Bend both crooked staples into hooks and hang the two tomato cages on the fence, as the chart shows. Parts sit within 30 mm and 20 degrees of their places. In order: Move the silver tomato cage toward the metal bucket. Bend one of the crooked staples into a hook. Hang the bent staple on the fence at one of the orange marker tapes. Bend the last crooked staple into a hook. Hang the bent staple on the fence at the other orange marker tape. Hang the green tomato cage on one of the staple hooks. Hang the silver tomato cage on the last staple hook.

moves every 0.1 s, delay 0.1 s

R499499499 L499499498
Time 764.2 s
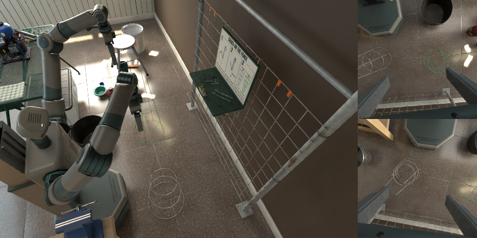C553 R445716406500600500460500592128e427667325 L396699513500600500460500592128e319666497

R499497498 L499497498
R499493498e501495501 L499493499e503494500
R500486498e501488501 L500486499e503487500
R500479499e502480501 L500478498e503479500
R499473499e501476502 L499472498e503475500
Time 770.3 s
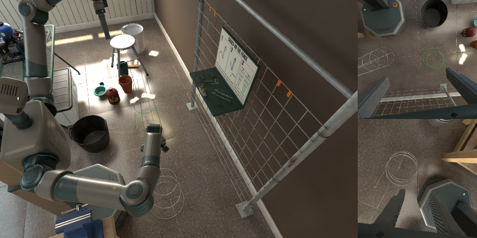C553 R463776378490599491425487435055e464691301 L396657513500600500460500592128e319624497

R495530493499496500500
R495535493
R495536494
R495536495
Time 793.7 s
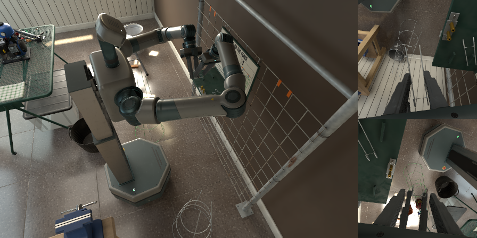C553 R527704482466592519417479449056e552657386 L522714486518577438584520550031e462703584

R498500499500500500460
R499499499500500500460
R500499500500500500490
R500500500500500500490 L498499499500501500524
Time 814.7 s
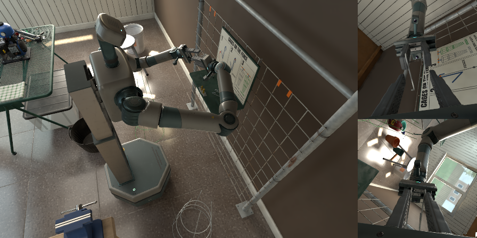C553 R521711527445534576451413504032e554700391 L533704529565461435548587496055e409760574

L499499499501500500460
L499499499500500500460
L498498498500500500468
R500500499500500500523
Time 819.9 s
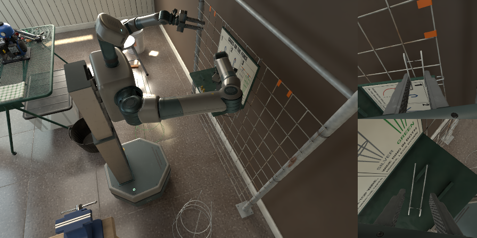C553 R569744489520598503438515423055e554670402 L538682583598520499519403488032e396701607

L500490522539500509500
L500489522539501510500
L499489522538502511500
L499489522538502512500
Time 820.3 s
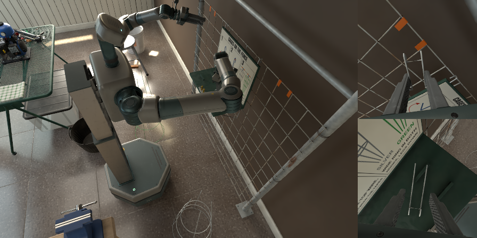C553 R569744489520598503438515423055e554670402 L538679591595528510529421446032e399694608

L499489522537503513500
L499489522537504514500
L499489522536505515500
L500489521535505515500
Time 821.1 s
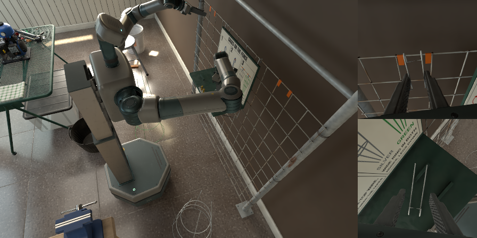C553 R569744489520598503438515423055e554670402 L540673607586542530535494407032e409682608

L515499505
hold
L501498499
hold
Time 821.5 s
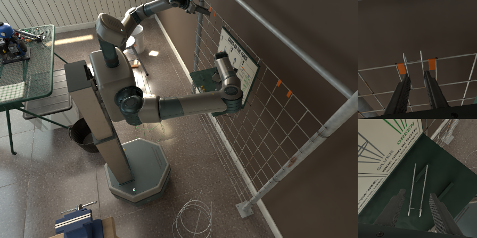C553 R569744489520598503438515423055e554670402 L546673610585543531535500406032e415682607

hold
hold
hold
hold
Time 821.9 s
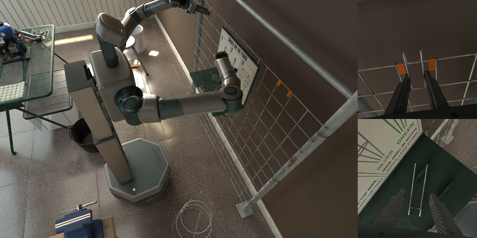C553 R569744489520598503438515423055e554670402 L546673610585542531535500406032e415682607

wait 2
L504499499
L508501501
L515503503
L519504505500499501500
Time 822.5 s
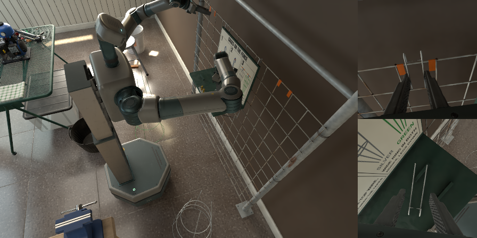C553 R569744489520598503438515423055e554670402 L547673610585542531535500406032e416682607

L518504505
L515503503
L508505502
L504508500
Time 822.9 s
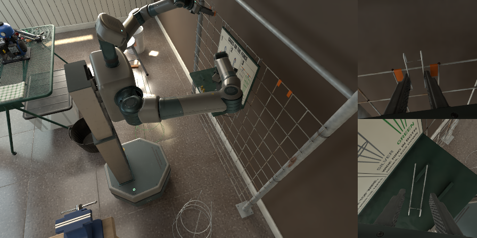C553 R569744489520598503438515423055e554670402 L553675612584543532535500406032e421683606

L501514499
L500518498
L500518498
L500514498
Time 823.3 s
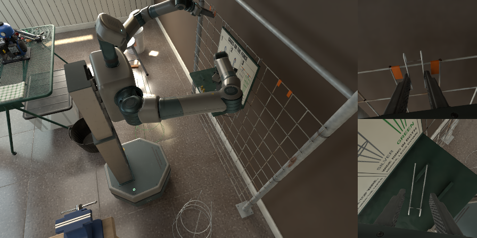C553 R569744489520598503438515423055e554670402 L555680613584543532535500407032e421685606

L500509498
L499503499500500500518
L499500499
hold
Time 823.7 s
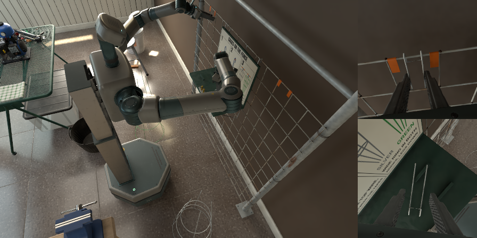C553 R569744489520598503438515423055e554670402 L555684613584543532535500406033e420687606

hold
L498498498
L492498496
L484497493
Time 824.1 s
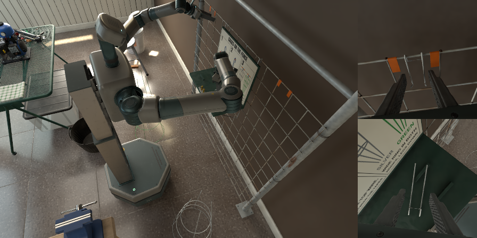C553 R569744489520598503438515423055e554670402 L555684613584543532535500406050e420687606

L472497489
L463496485500501500505
L458495483499501502500
L459495484497500504500
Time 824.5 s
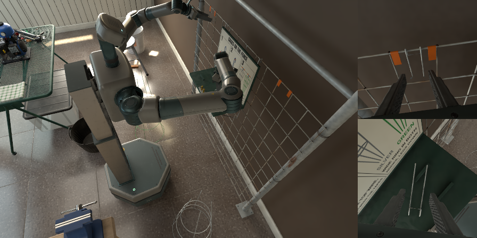C553 R569744489520598503438515423055e554670402 L547684610584543532535500406055e414687607

L466492485494499511500
L473490486490498518500
L479487486486498524500
L481486486484497527500
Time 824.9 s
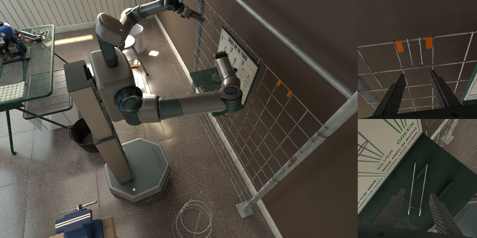C553 R569744489520598503438515423055e554670402 L535682606579553530537498407055e408682608

L483486488486497525500
L486488490490498520500
L491492493494499512500
hold
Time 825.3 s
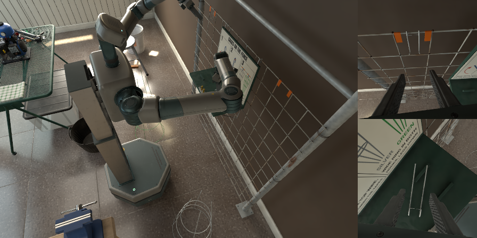C553 R569744489520598503438515423055e554670402 L530678602560577521541493409055e420672606

hold
hold
R501506499
R503513499
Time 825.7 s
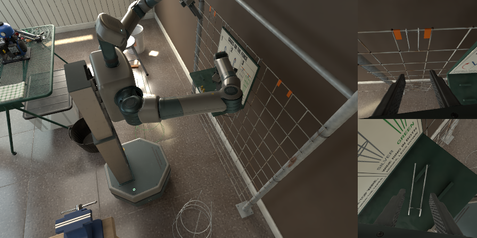C553 R569744489520598503438515423055e554670402 L529677601557580519541492409055e422670605

R504521499500499500500
R505524499
R503522498
R501516498
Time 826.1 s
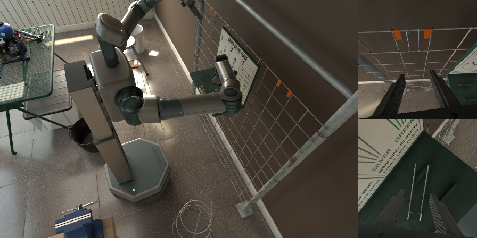C553 R570749489520598503439515422055e554673402 L529677601556580519541492409055e422670605

R500508498
hold
hold
R499501499500500500460
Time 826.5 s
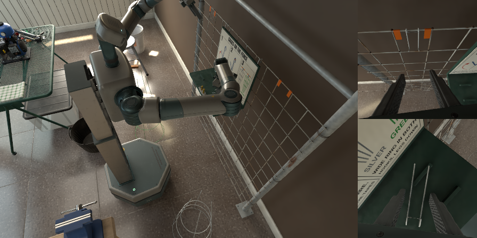C553 R571754489520598503439515422055e555676403 L529677601557580519541492409055e422670605

R499501499500500500460
R499501499500500500460
R499499499500500500490
R499496499500500500490
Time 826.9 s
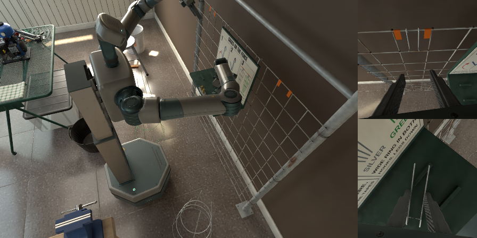C553 R571755489520598503439515422031e555676403 L529677601557580519541492409055e422670605

R499491499500500500490
R499482499e499488501
R500473498
R500470498
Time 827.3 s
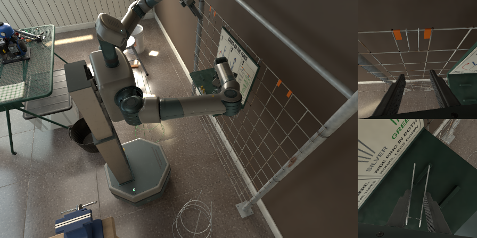C553 R570753489520598503439514422031e554674403 L529677601556580519541492409055e422670605

R499474498
R500482499
R500490499
hold
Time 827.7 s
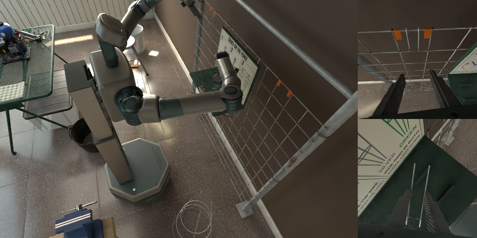C553 R571744489520598503439515422031e554669402 L529677601557580519541492409055e422671605

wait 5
R500499498
hold
hold
R496494503506502501500 L500500487497495501500
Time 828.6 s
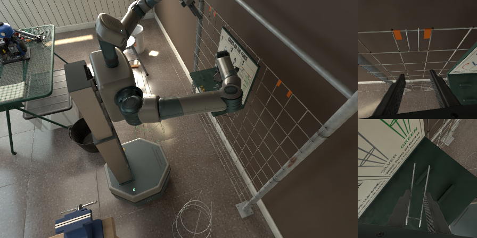C553 R571743489520598502439514422031e554669402 L529677601557580519541492409055e422671605

R491488509512505502500 L502501473493490502500
R486480516521508504500 L505502454488483503500
R482474521527510506500 L508503439485478503500
R480470525531511508500e501513463 L509504431483474504500e542483482
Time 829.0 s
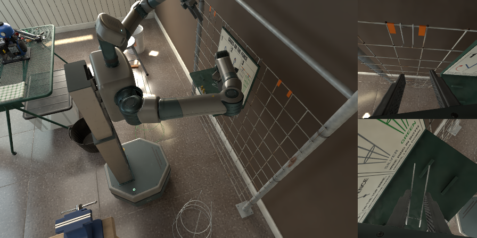C553 R568739493518597516434524429031e554669398 L530678592553583518553485417055e427670604

R478467526533511510500e500516464 L509505428483472504500e541475479
R477466527533511512500e499519465 L508504429483471505500e538468477
R477465527533510513500 L507505428483471505500e539465473
R477464527532509514500 L508504428484471505500e538464470
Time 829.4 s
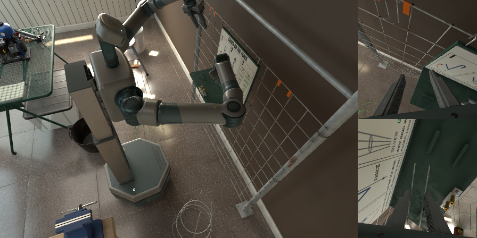C553 R562730501512589545423537448031e555674385 L533680571544588517575474439055e440662598

R477464526532508515500 L508505428485470505500e537462467
R477463526532507517500 L508505429486470505500e540468463
R478463525531506518500 L507505429487469506500e539469460
R479465523529504517500 L508505429487469506500e540472456
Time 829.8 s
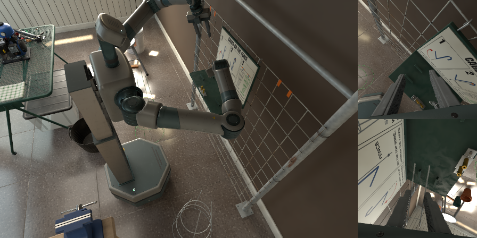C553 R553716511503565576411536473031e554682376 L537682544532594514593471478055e453649587

R481469519525503516500 L508504431488469506500e539477455
R486478513518502511500 L506503441491474505500e534485460
R491487508511501507500 L504502454493480503500
R495494504 L501501473496488502500
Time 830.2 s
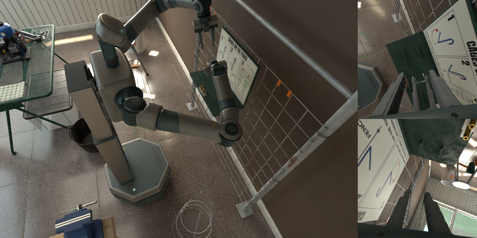C553 R548707517497543590404525485031e553692373 L541683522521597512596477514055e466641573

hold
L499500498499498500500
R498499501
hold
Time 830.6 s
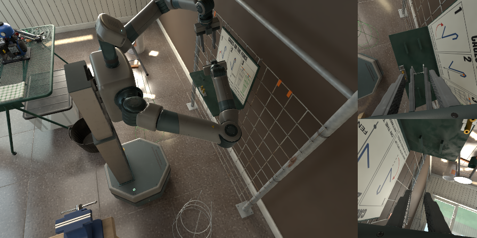C553 R547706517496540592404524486031e552694372 L541684517519598511595479522055e470640568

hold
hold
L498499500
R497499502 L497499502
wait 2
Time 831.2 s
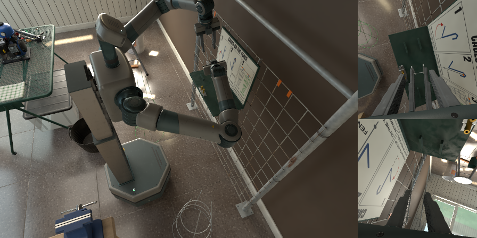C553 R547706518496540591404524486031e552694373 L541684517519598511595479522055e470640568

hold
hold
L499502500501502499500
L500506501501503499500
L501512502502506498500
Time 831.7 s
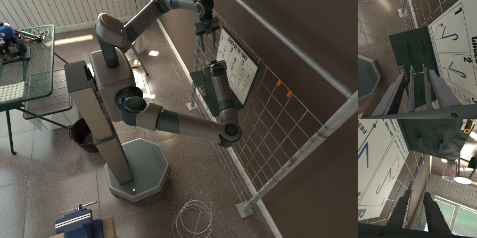C553 R547706518496540591404524485031e553694373 L541684518520597511595478522055e470640569

L502516502503508497500
L503519502503510496500
L503519502503510496500
L502517501503508497500
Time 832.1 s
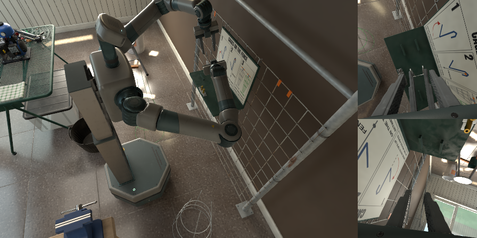C553 R547706518496540591404524485031e553694373 L542689518524596512596475513055e470643571

L501512501502506497500
L501507500501504498500
L500503500501502499460
L499500500500501500460
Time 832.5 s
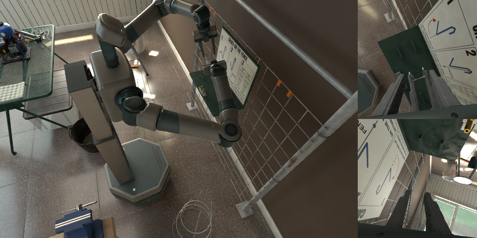C553 R547706518496540591404524485031e553694373 L543694519527595512596472505055e469646573

L499499500500500500460
L498499500500500500490
R499499500500500500524 L498499500500500500490
L498499500500500500490
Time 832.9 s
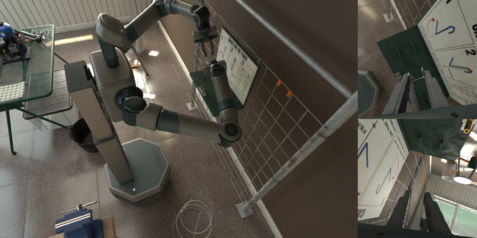C553 R546706518496540591404524485031e553694373 L544694519528595512596471504034e469647573

hold
hold
R498498499
R498495491
R499492481 L498499500500499500500
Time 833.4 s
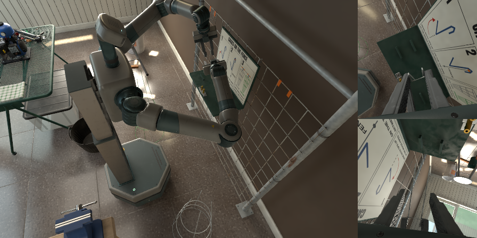C553 R547706518496540591404524485055e553694373 L544695519528595512596471504034e469647573

R500490467501502503500 L498500499499497500500
R500492457503503508500 L497501497497493501500
R501502450506505518500 L496503493494485503500
R502513448508507527500 L494505490492477504500e507500492
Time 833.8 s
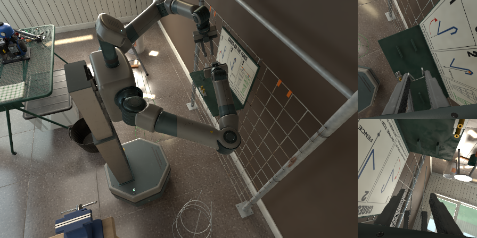C553 R547703509497539592403521487055e550694363 L543695519527595512596472507034e470647573

R502523448510508534500 L493507488491471505500
R503526449511509537500 L493507488491468506500
R502527451510508537500 L492507488491468506500
R502526452510506536500 L492507489491469506500
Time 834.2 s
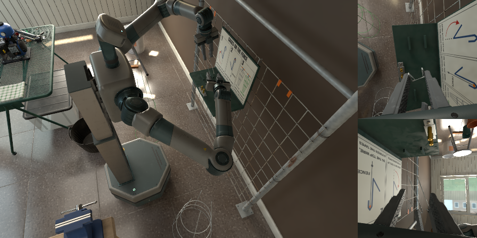C553 R549711489493526596402480498055e541702343 L542697514517598509588480543034e472647570

R502525454509504536500 L492507490492470506500
R502525455509503536500 L492507490493470506500
R502521460508502531500 L492507489494469507500e509501490
R501517468507501525500 L492507488495468508500e508499490
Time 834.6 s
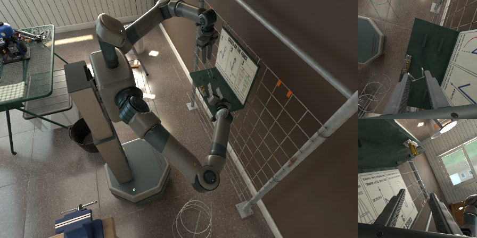C553 R550720473490513599419442499055e527715329 L540700510508600504568491573034e475648567

R500509480505500516500 L492506488496467508500
R499504490 L491507488496467508500
R499501497501500503500 L491507489497466509500
L491507489498466509500
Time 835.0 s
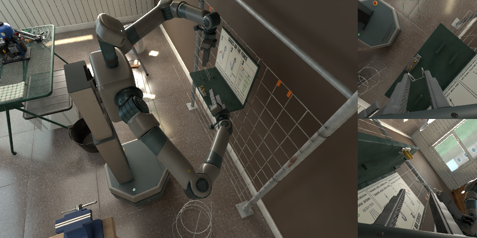C553 R551724465488506599431428496055e519721323 L537703506498600500535500594034e477647564

L492507488499466510500
L492507487500467510500
L492507488500468510500e508501489
L492508489501469510500
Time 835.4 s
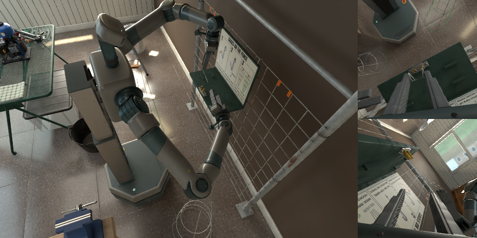C553 R551724465489506599431427497055e519721323 L535705502488599497500503600034e480648561

L495512492501474509500
L497518495500482508500
L500522498500490507500
L501521500499496505500
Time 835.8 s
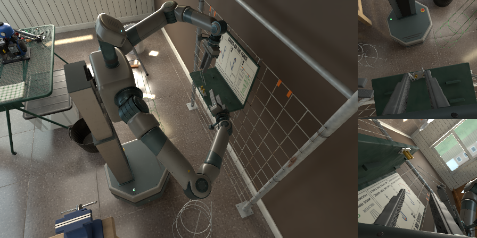C553 R551724465489506599431427497055e519721323 L534710499478597492467501594034e482649558

L501514501
L500507501
hold
L498500501500500500500
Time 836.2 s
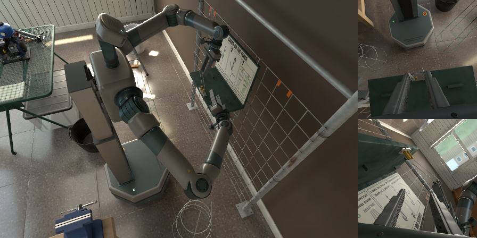C553 R551724465489506599431427497055e519721323 L535715499474596490465500594034e484654558

hold
hold
hold
hold
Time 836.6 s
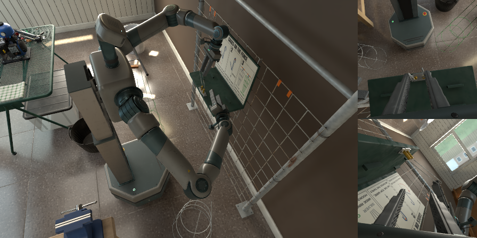C553 R551724465489506599431427497055e519721323 L535715499474596490465500594034e484654558

L501499501499501503500
L504499503498501506500
L509500505496502511500
R499499501 L511500506495502514500
L511500505495502514500e519512469
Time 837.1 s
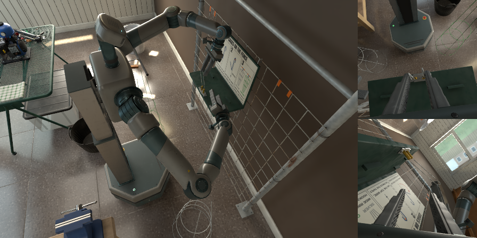C553 R551724465489506599431427497055e519721323 L536715499470595489466500594034e487656555

L508500504497502511500e515506471
L504501503e511502479
L500503502e505499489
L498506501500500500500e503501495
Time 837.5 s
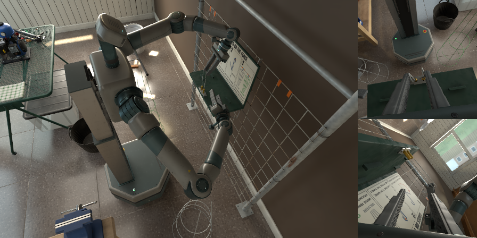C553 R551724465489506599431427497055e519721323 L540716501455588485468500595034e492659546

L498508501e503504497
L499508501e503506497
L499508501e503507498
Le502505499
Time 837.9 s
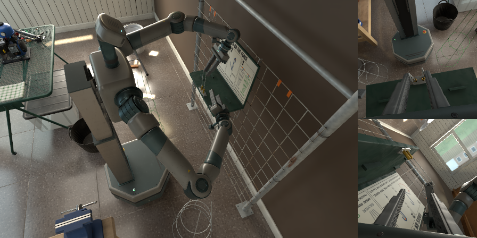C553 R551724465489506599431427497055e519721323 L540717501454588485468500595033e492659546

L498508500
hold
hold
L498504500
L498499500
